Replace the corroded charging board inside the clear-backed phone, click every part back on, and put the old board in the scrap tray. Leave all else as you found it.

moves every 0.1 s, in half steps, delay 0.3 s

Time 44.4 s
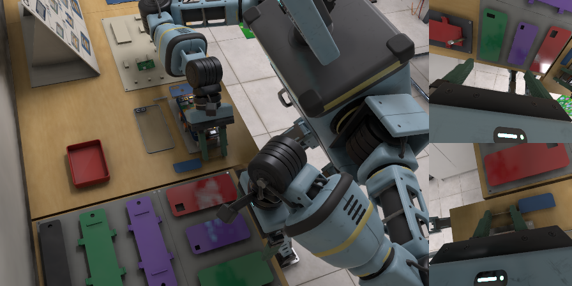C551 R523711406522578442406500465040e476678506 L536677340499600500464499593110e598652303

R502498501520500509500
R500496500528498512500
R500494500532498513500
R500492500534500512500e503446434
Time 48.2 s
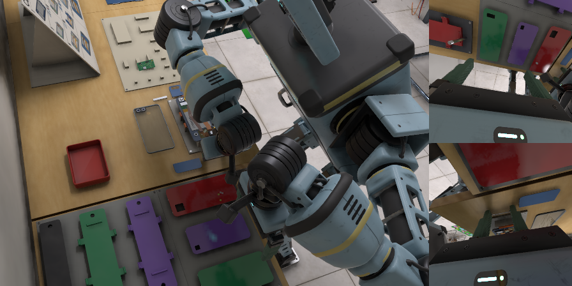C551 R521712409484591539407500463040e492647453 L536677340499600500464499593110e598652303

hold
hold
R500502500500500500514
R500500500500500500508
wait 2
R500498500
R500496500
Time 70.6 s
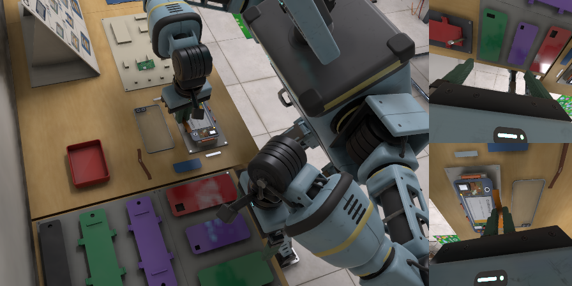C551 R495700424494599511415501447011e477642491 L536677340499600500464500593110e598651303

R419524452
R425530453
R439536461497498501500
R455540472
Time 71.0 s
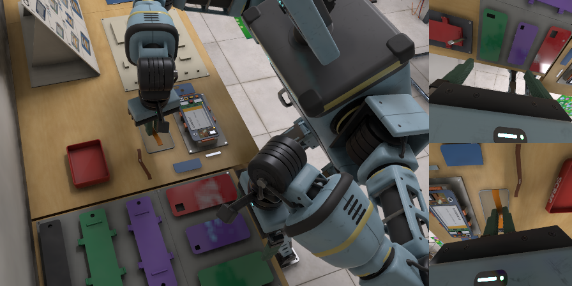C551 R477702412495599510415501447011e478646483 L536677340499600500464500593110e598652303

R474536485498500499500
R488526492
R497516497
R501508498
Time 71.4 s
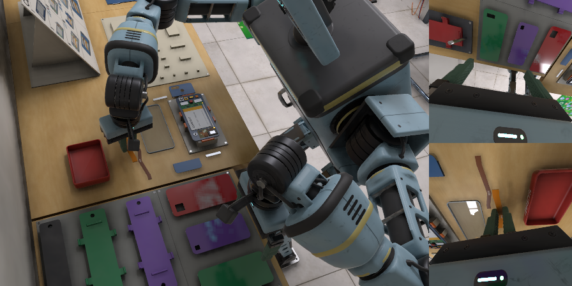C551 R465710405495600509415501447011e479652476 L536677340499600500464500593110e598652303

R500504500
R500502500
hold
hold
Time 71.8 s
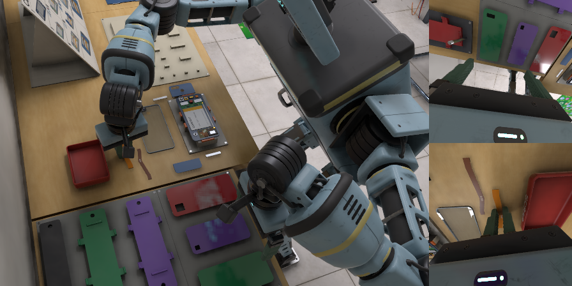C551 R464713404496600508415501447011e479653476 L536677340499600500464499593110e598652303

R500500500500500500506
hold
hold
hold
hold
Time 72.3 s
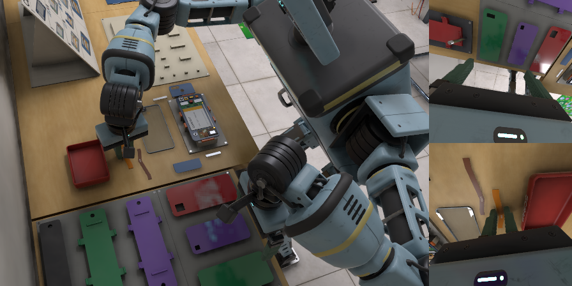C551 R464713404495600508415500447017e479653476 L536677340499600500464499593110e598652303

hold
R502492501498500499500
R504482501494502498500
R513470504491504497500
R529460508485506493500
R551458513482506490512
R571460522480506489500e487482563
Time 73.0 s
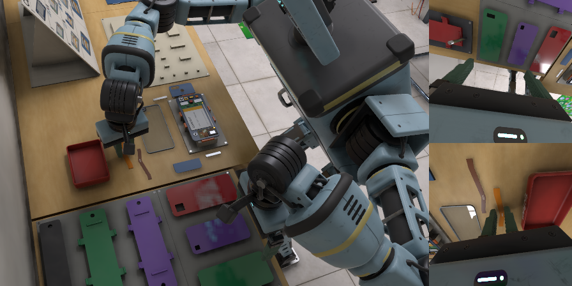C551 R466709405497600504415499448017e478652479 L536677340499600500464499593110e598652303

R587468525480508489500
R594476528480508489500
R596482528480508489500
R596488528480508489500
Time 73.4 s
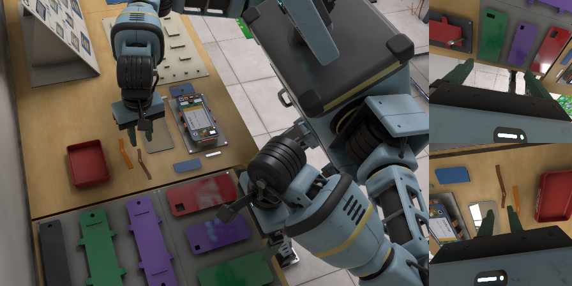C551 R480701409504599490412499453029e476649492 L536677340499600500464499593110e598652303

R597494526480506489500
R599498527480506489500
R590502526480508489500e501510534
R577506522480508489500e502512532
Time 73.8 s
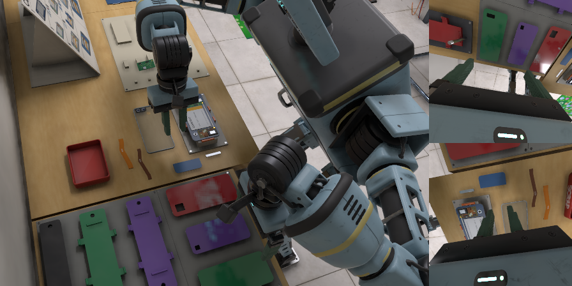C551 R501697415510596474409498458029e475650503 L536677340499600500464499593110e598652303

R558508515486506491500e501510523
R535508510493502496500e499506508
R518510504
R506506502
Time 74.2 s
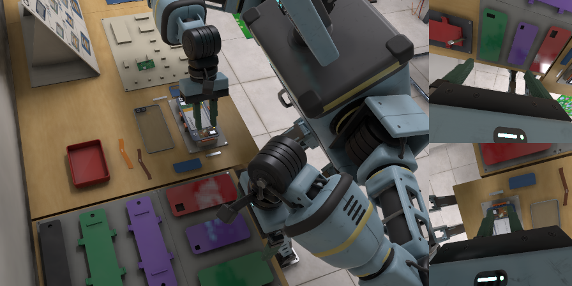C551 R519698421515591461407500463029e475652510 L536676340499600500464499593110e598651303

R500500500
hold
hold
hold
